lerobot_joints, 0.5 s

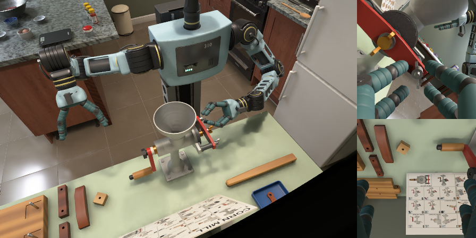R joints 115 122 -72 125 100 -100 -86, 300 -490 292, 50 0 -87, 0 100 0, 112, tips 19 -66 131, 19 66 131, -19 66 131, -19 -66 131. L joints 14 40 -43 126 -70 37 -108, 329 -62 170, 0 -100 0, -67 0 74, 19, tips 19 18 131, 19 -18 130, -19 -17 131, -19 18 131. Torso joints 701. Base. Camera 835 -348 832, -62 21 -76, 37 93 -5
{"right_j1.pos": 115.1, "right_j2.pos": 121.8, "right_j3.pos": -72.3, "right_j4.pos": 125.0, "right_j5.pos": 99.9, "right_j6.pos": -99.5, "right_j7.pos": -85.8, "right_grip.pos": 100, "right_thumb_x.pos": 18.6, "right_thumb_y.pos": -65.9, "right_thumb_z.pos": 131.1, "right_index_x.pos": 18.6, "right_index_y.pos": 65.8, "right_index_z.pos": 131.2, "right_middle_x.pos": -18.6, "right_middle_y.pos": 65.8, "right_middle_z.pos": 131.2, "right_ring_x.pos": -18.6, "right_ring_y.pos": -65.8, "right_ring_z.pos": 131.2, "left_j1.pos": 14.1, "left_j2.pos": 40.1, "left_j3.pos": -42.9, "left_j4.pos": 126.4, "left_j5.pos": -69.6, "left_j6.pos": 36.9, "left_j7.pos": -108.0, "left_grip.pos": 17, "left_thumb_x.pos": 18.7, "left_thumb_y.pos": 17.6, "left_thumb_z.pos": 131.3, "left_index_x.pos": 18.6, "left_index_y.pos": -17.6, "left_index_z.pos": 130.4, "left_middle_x.pos": -18.6, "left_middle_y.pos": -17.3, "left_middle_z.pos": 130.7, "left_ring_x.pos": -18.6, "left_ring_y.pos": 17.9, "left_ring_z.pos": 131.0, "t1.pos": 701.2, "forward.pos": 0.0, "left.pos": 0.0, "turn_left.pos": 0.0}

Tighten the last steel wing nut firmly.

{"right_j1.pos": 115.1, "right_j2.pos": 121.8, "right_j3.pos": -72.3, "right_j4.pos": 125.0, "right_j5.pos": 99.9, "right_j6.pos": -99.5, "right_j7.pos": -85.8, "right_grip.pos": 100, "right_thumb_x.pos": 18.6, "right_thumb_y.pos": -65.8, "right_thumb_z.pos": 131.2, "right_index_x.pos": 18.6, "right_index_y.pos": 65.7, "right_index_z.pos": 131.2, "right_middle_x.pos": -18.6, "right_middle_y.pos": 65.7, "right_middle_z.pos": 131.2, "right_ring_x.pos": -18.6, "right_ring_y.pos": -65.7, "right_ring_z.pos": 131.2, "left_j1.pos": 20.3, "left_j2.pos": 43.1, "left_j3.pos": -44.1, "left_j4.pos": 120.3, "left_j5.pos": -57.0, "left_j6.pos": 38.6, "left_j7.pos": -76.3, "left_grip.pos": 17, "left_thumb_x.pos": 18.7, "left_thumb_y.pos": 17.5, "left_thumb_z.pos": 131.4, "left_index_x.pos": 18.6, "left_index_y.pos": -17.6, "left_index_z.pos": 131.5, "left_middle_x.pos": -18.6, "left_middle_y.pos": -17.4, "left_middle_z.pos": 130.6, "left_ring_x.pos": -18.6, "left_ring_y.pos": 17.6, "left_ring_z.pos": 130.9, "t1.pos": 701.2, "forward.pos": -0.1, "left.pos": 0.1, "turn_left.pos": 0.0}
